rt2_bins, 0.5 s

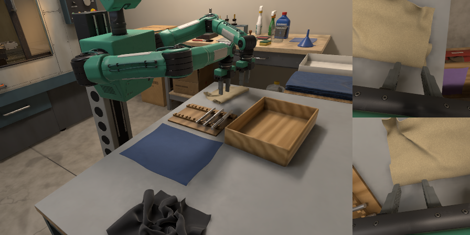R 523 187 61, 0 -1 -100, 35 94 -1, 41. L 583 349 62, 1 -1 -100, 35 94 0, 40. Base. Camera 858 -877 514, -45 76 -48, 88 48 -6

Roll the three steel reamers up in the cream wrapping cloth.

0 110 135 127 128 128 128 160 109 135 126 128 128 128 162 128 128 128
